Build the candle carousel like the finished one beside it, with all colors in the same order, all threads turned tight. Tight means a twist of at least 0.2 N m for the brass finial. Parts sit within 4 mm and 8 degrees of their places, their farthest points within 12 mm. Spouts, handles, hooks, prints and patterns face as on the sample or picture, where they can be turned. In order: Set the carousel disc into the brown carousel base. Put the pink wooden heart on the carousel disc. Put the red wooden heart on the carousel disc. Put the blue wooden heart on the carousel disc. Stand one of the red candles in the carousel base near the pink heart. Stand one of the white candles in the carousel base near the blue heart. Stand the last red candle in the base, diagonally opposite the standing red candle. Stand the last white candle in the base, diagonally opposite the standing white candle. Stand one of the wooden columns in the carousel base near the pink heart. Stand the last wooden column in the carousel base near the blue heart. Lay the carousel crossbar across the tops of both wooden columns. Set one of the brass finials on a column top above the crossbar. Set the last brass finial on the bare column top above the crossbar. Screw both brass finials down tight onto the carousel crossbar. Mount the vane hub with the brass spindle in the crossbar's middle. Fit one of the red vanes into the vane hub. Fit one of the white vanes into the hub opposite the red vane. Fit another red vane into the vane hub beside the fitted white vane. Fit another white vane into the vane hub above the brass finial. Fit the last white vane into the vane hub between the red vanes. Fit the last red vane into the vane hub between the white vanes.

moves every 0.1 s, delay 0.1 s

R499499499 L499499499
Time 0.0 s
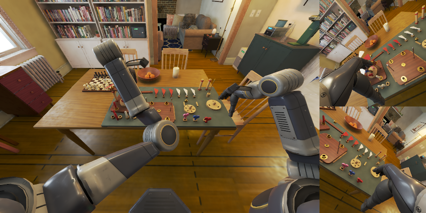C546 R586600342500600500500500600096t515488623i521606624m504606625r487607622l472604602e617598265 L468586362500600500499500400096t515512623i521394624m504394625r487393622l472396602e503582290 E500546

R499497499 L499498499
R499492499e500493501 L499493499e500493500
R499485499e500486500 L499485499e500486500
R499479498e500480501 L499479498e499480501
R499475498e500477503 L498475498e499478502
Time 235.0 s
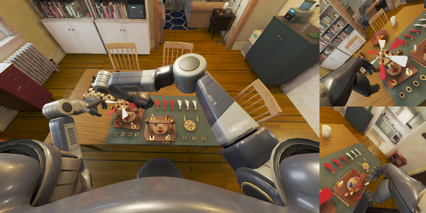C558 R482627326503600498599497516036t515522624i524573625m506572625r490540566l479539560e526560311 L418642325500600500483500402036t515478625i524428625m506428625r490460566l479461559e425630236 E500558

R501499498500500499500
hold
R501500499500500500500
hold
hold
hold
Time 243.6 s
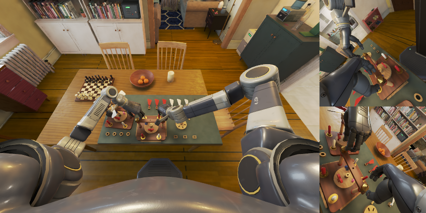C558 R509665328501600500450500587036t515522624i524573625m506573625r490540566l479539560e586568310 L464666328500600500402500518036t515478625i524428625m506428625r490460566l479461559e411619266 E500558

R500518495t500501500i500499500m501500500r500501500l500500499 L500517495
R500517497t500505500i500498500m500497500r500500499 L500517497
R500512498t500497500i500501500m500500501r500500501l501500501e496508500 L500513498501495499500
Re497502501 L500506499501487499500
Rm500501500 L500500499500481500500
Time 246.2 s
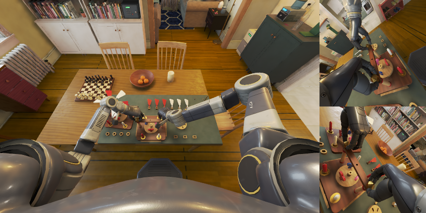C558 R509673327500600500450500587021t515528624i524563625m506563625r490540563l479540556e586576309 L464673327500600500401500486020t515471624i524436625m506436625r490460562l479461556e417626253 E500558

R500500499500523500500 L501499499500521500500
R500500499500533500500r500500497l500500498e487527497 L500499499500530500500r500499497l500499498e485481535
R501499499500535500500 L500499499500534500500
R501499499500534500500t502509498m500494498r500501497l500500498e479526497 L500500498500536500500
R501500498500534499500t502510498i499496499l500501498 L500499498500538500500
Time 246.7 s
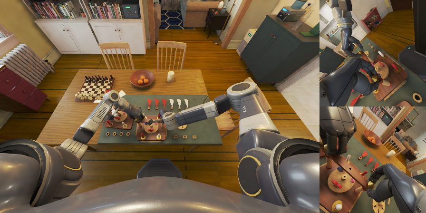C558 R509673327499600500490500600020t514527624i524562625m506563625r490540559l479540553e582586307 L464674327500600500403500526020t515471624i523437625m506436625r490459558l478459553e412620266 E500558

R500500498501534499500 L500499498500541500500r500499499l500499499
R500499498501534500500r499501499l500501499e475523495 L501499499500544500500
R501499498500534500500i500495499l500501499 L501499499500546500500e517477541
R501500499500534500500 L501499498500546500500
R500500499500535500500r500501499 L500499498500536500500
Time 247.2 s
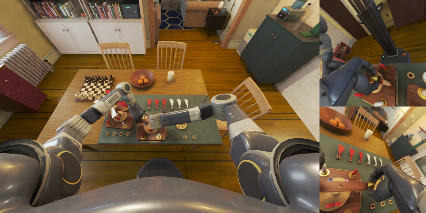C558 R509673327500600500552500585020t515528624i524562625m506563625r490542556l478542551e569599304 L464673327500600500450500587020t515472624i523437625m506436625r490458557l478458551e417609288 E500558

R500499498500536500500e474513495 L500499498500518500500
R500500498500528500500 Lt499492498r500499499
R500500498500513499500
hold
hold
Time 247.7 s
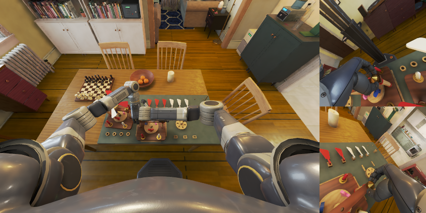C558 R509673327500600500588499548020t515528624i524562625m507563625r490543556l478542551e559605301 L464673327500600500482500598020t515472624i523437625m506437625r490457556l478458551e421605293 E500558

R500499498500499501500t501507498i499496499m499495498 L501499499500499500500t500494499i500502500m500502499
R500499499t500502500i500499500m500498500 Lt500498500i500501500m500501500
R500500499500498500500t500499500i500501500m500501500 L501499498500498500500t500501500i500499500m500499500
R500500499500494500500t500498500i500502500m500502500 L501499498500495500500t500502500i500498500m500498500
R500500499500483500500t500497500i500503500m500503500 L500500499500481500500t500503500i500496500m500496500e492504491
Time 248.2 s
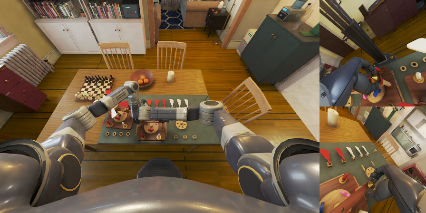C558 R509673327500600500588500548022t515527624i525563626m506564626r490543556l478542551e559605302 L464673327500600500480500598022t515473624i524436625m506436625r490457556l478458551e421606293 E500558

R501499500500472500500t500496500i500504500m500504500 L500500499501466500500t500504500i500495500m500495500
R501499500500466501500i499507500m500507500r500500503l500498504e524486506 L500499499501458500500i500495500m500495500r500500503l501502502
R500499499500465501500i499505500m500505500r500499503l500499503 L501499498500456500500r500501504l500501503
R501499499501465500500t500499500m500502500r500498507l501498506e524481507 L501499499500456500500i500498500m500498500r500502507l500502506
R501499499501466500500r500499504l501500503 L500499499500458500500e492519460
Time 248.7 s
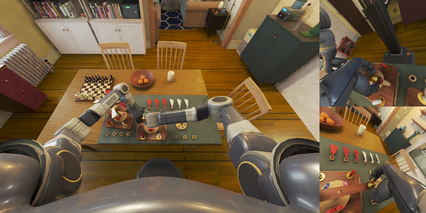C558 R509673327500600500554500584033t515523624i524571626m506572626r490542558l478540553e569600304 L464674327500600500428500569033t515478624i524430625m506429625r490458559l478460553e414613281 E500558

R501499499500467500500l500500503 L500499499500461500500r499500503l500500503
R501500499500467500500r500500502l500500502e523476505 L501500499500463500500r500500502l501500502
R501500499500466500500 L501500499500465500500r500500502
R500499499500466501500r500500502e520471504 L501499499500469500500
R500499499499466501500r500500502l501500501 L501499499500482500500r500501501l500500501
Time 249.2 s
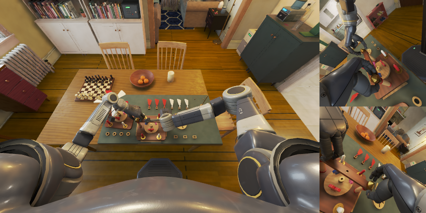C558 R509673327500600501492500600034t515523624i524571626m506572626r490541564l478540558e581587307 L464673327500600500400500502034t515478624i524429625m506429625r490459565l479461559e414623259 E500558

R500499499500468500500 L501500499500494500500
R500499500500480500500 L500500499
R500500500500493501500l500499501
hold
R500499498
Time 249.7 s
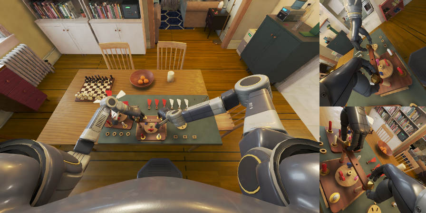C558 R509674327500600500450500587034t515523624i524571626m506572626r490541565l479539559e587577308 L464674327501600500401501486034t515478624i524429625m506429625r490460566l479461560e417626253 E500558

Rt500503501i500495500m500495500 Lt500496500i500504500m500504500
R500499499500500500500t500504501i500494500m500494500 Lt500495500i500505500m500505500
Rt500505500i500494500m500494500 L501500499t500495500i500505500m500505500
Rt500506500i500494500m500494500 Lt500496500i500505500m500505500
R500500499t500506500i500494500m500494500 Lt500496500i500505500m500505500
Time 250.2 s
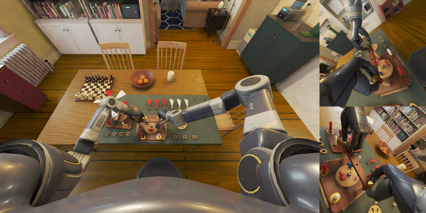C558 R509673327500600500450500587025t515526625i524566626m506566626r490541566l479539560e587577308 L464674327501600500401501486025t515474624i524434625m506433625r490460566l479461560e417626253 E500558

Rt500501499i500493499m500499499 Lt500501500i500505500m500505500
Rt500506498i499497499m500498498l500500499 Lt500498499i500501499m500501499
Rt501510497i499496498m500496498r500500498l500501498 Lt500493498i499502499m500503498r500500499l500500499
Rt501513497m500494498r500500497l501500497 Lt501488497i499503499m500504498r500500497l501500497
Rt501510498m500495499r500500497l501501497 Lt501487497i499505499m500505498
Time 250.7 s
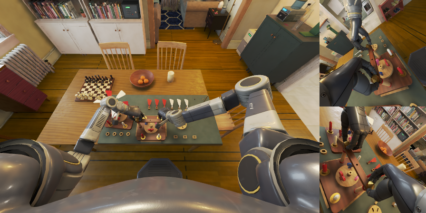C558 R509674327500600500450500587020t515528625i524562626m506563625r490541564l478539558e587577308 L464674327500600500401500486021t515472624i523437625m506436625r490460565l478461559e417626253 E500558

Rr500500497 Lr500500497l501499497
Rr500500497l501501498 Lm500506498r500500497
R500499499500503500500r500500497l500500498 L500499499500502501500t501489497r500500497l500500498
R500499499500515500500e494510500 L500499498500514500500r500500497l500500498
R500499499500529500500t501511497i499495499r500501497l500500498 L500500498500526500500
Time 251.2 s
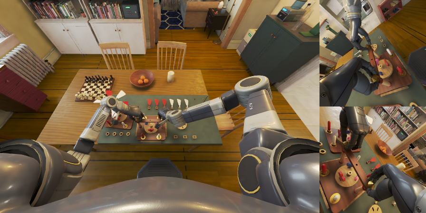C558 R509673327500600500454500589020t515528625i524562625m507563626r490541560l479540555e587578308 L464674327500600500401500490020t515471624i523437625m506437625r490460560l479460555e416626254 E500558

R500499499500535500500l500501498e484528497 L500500499500532500500r500499497l500499498
R500499499500535500500m499494498r500501498l500501498 L500499499500535500500
R500500498500535500500t502513497i499494498l500501498e478526497 L500499498500538500500
R501500498500534500500t503513497m500494497r499501499 L500499498500540500500t500489497m500505498r499499499l500499498
R501499498500534499500l500501499 L500500498500542500500e509477543
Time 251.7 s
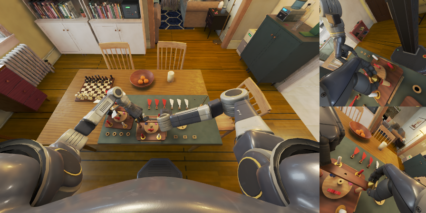C558 R509673327499600500516500599019t514529624i524562626m506563626r490542557l478541551e578591306 L464674327500600500415500552020t516471624i523437625m506437625r490459557l479459552e412617273 E500558

R500499498500534499500r500501499 L501499498500545500500
R500499498500534500500e474518495 L501499498500546500500r500498499
R500499498500535500500 L501499498500543500500
R500499498500536500500 L500499499500527500500
R500499498500533500500e477510495 L500499498500510500500
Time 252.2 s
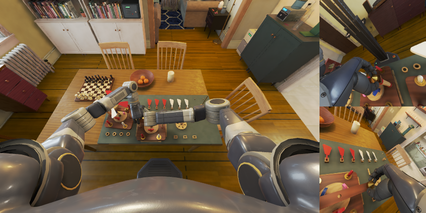C558 R509673326500600500573500568019t515529624i524563626m507564625r490543556l478542551e565603302 L464673327500600499478501597020t516472624i523437625m506437625r490457556l478458551e420606292 E500558

R500499498500520500500 L500499498
R500499498500507500500
hold
hold
Rt501506499i499496499m500496499 Lt500494499i500503499m500502499
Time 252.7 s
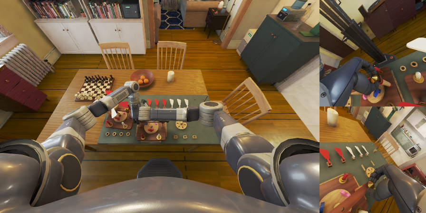C558 R509673326500600500588500547019t515529625i524563626m507564625r490543556l478542551e559606301 L464673327500600499481501598020t516472624i523437625m506437625r490457556l478458551e421605294 E500558

R500499499500498500500t499500500i500499500m500500501 L501499498501499500500t500499500i500501500m500501500
Rt500499500i500501500m500502500 L501499498501498500500t500501500i500498500m500499500
R500500499500495500500t500497500i500503500m500503500 L500499499500495500500t500502500i500497500m500497500
R501500499500483500500t500496499i500504499m500504499 L500500499500481500500t500503500i500496500m500496500e492504492
R501499500500472500500t500494500i499507500m500506500r500499502l500499501 L501500499500466500500t500505500i500493500m500494500r500501502l500501501
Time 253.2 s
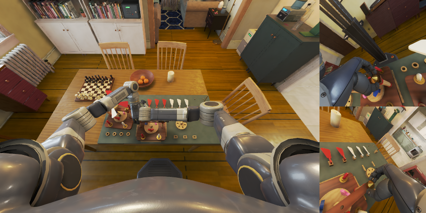C558 R509673327500600500585500553025t515527625i525566626m507567626r490543556l478542551e559606301 L464673327500600500474500597025t515474624i524435625m506434625r490457556l478458551e421606293 E500558

R501499499500467500500t500496500i499506500m500504500r500497503l501497503e524486506 L501499499500458500500t500503500m500495500r500503503l501502505
R500499499500465501500i499503500r500498506l500499504 L500499498500455500500r500501505l500501504
R500499499500465501500r500499504l500499503e526481507 L500499498501456500500r500501503l501502504
R501499499500466500500l500501504 L501499499501458500500r500500502l501501504
R501499499501466500500r500500502l501499504e524477506 L501499500500461500500r500500502l501501504e497518461
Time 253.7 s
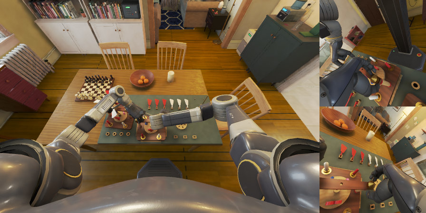C558 R509673327500600500537500593035t515522625i523572625m507571626r490540562l478540555e572598304 L464673327500600500413500549034t515478624i524429625m506429625r490459561l479461556e413615276 E500558

R501500499500466501500l501499504 L501499499500464500500r500500502
R501500500500467500500r500500502e521473505 L501500498500466500500r500500502
R501499499500466500500r500500502 L501500499500469500500r500500502
R500499499500465501500r500500502e517470504 L501499499500481500500r500500502
R500499499500468501500r500500502 Lr500500502
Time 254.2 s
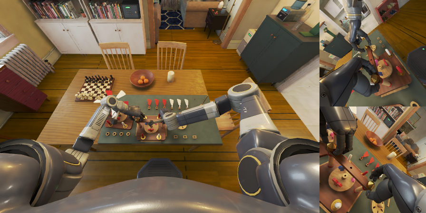C558 R509673327500600500473500596035t515522625i523572625m507571626r490540565l479539560e583585307 L464674327500600500401500488034t515478624i524429625m506429625r490459564l479461559e415625255 E500558

R500499499500480500500
hold
hold
hold
R500499499500500501500
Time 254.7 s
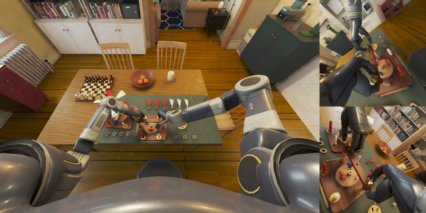C558 R509673327500600500450500587035t515522625i523572625m507571626r490540566l479539560e587577308 L464674327500600500401500486034t515478624i524429625m506429625r490459566l479461559e416626253 E500558

hold
Rt500506500i500495500m500494500 L500500499t500495500i500505500m500505500
R500500499
Rt500505500i500495500m500494500 Lt500495500i500505500m500505500
R500500499t500505500i500495500m500494500 Lt500496500i500505500m500505500
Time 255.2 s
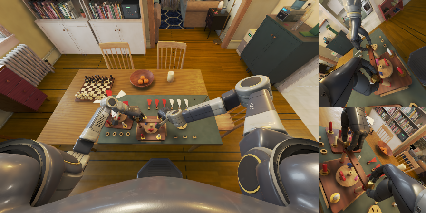C558 R509673327500600500450500587025t515527625i523567625m507566626r490540566l479539560e587578308 L464674327500600500401500486026t516474624i524433625m506433625r490459566l479461559e416626253 E500558

Rt500500499i500495500m500494500 Lt499496500i500505500m500505500
Rt500499500i500494500m500499499 Lt499501500i500506500m500501500
Ri500496500 Lt500497499i500502499m500502499
Rt500507499i500499499m499495498r500500499 Lt501492498i499502499m500504498r500500499l500499499
Rt501511498i499497498m499493498r500500497l500500498 Lt501487497i499504498m500506498r500500497l500500498
Ri499496498l501500497 Lt501487497i499505499l501500497
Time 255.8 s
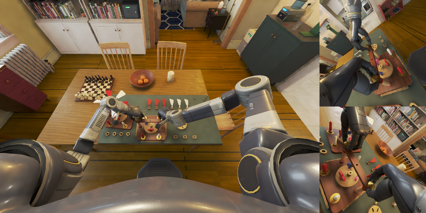C558 R509673327500600500450500587021t515527625i524562626m506563626r490540566l479539560e587578308 L464674327500600500401500486021t516472624i524437625m506436625r490459565l479461559e416626253 E500558

Rr500500497 L500499499i499506498r500500497l501499497
Rm500494498r500500497l501501497 Lr500500497l501499497
R500500499500508500500r500500497 L500499499500507500500t500489497m499506497r500500497
R500500499500523500500e492519498 L500499499500520500500r500500497l500500498
R501499499500533500500t500509498r500500497l500500498 L500499499500530500500
